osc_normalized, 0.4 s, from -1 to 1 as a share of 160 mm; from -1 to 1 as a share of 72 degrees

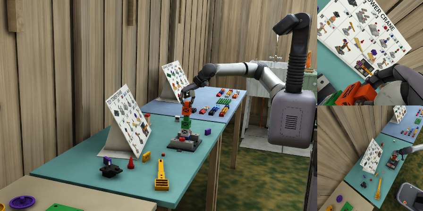R 530 -190 214, 1 0 -100, 100 1 1, 18, tips 13 22 105, 20 53 105, 6 53 106, -9 36 47. Base. Camera 95 1527 651, 31 -92 -25, -94 -33 4

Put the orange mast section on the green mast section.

[-0.004, 0.003, -0.152, -0.003, 0.003, -0.005, 0.91, 0.000, 0.000, 0.000, 0.000, 0.000, 0.000, 0.000, 0.000, 0.000, 0.000, 0.000, 0.000, 0.000, 0.000, 0.000]
